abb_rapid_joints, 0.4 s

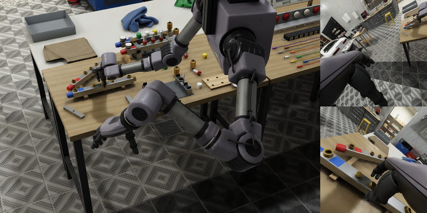R joints 21 16 54 -23 -62 78, 517 -528 67, 1 -2 -100, 29 -96 2, 46, tips 15 17 124, 23 77 125, 5 78 125, -11 40 66, -27 38 59. L joints 23 63 119 80 -86 -3, 480 400 458, 0 0 -100, -82 57 0, 96, tips 15 12 123, 26 -105 124, 5 -106 125, -16 -106 122, -40 -102 103. Torso joints 704. Base. Camera 499 1349 1335, -12 -78 -61, -99 16 -1
T_ROB_R: MoveAbsJ [20.5,16.4,53.5,-22.9,-62.1,77.9], vmax, fine, tool0;
T_ROB_R: g_MoveTo 46.1;
T_ROB_R: Set_thumb [14.8,16.8,124.0];
T_ROB_R: Set_index [23.2,77.2,125.2];
T_ROB_R: Set_middle [5.0,78.5,124.7];
T_ROB_R: Set_ring [-11.3,39.9,65.9];
T_ROB_R: Set_little [-27.1,37.8,59.2];
T_ROB_L: MoveAbsJ [23.0,62.7,118.9,80.1,-86.2,-3.4], vmax, fine, tool0;
T_ROB_L: g_MoveTo 96.0;
T_ROB_L: Set_thumb [15.0,12.0,123.1];
T_ROB_L: Set_index [25.9,-105.4,124.4];
T_ROB_L: Set_middle [5.0,-106.2,125.3];
T_ROB_L: Set_ring [-16.1,-106.3,121.7];
T_ROB_L: Set_little [-39.7,-102.0,103.2];
Set_torso [703.5];
Set_base [0.0,0.0,0.0];

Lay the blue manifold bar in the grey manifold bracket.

T_ROB_R: MoveAbsJ [22.2,15.6,46.8,-25.1,-57.4,80.5], vmax, fine, tool0;
T_ROB_R: g_MoveTo 35.2;
T_ROB_R: Set_thumb [14.9,19.1,124.0];
T_ROB_R: Set_index [23.1,73.6,125.2];
T_ROB_R: Set_middle [5.0,75.0,124.6];
T_ROB_R: Set_ring [-11.3,39.9,66.8];
T_ROB_R: Set_little [-27.1,37.8,60.2];
T_ROB_L: MoveAbsJ [23.0,62.6,118.9,80.1,-86.2,-3.4], vmax, fine, tool0;
T_ROB_L: Set_thumb [15.0,11.9,123.1];
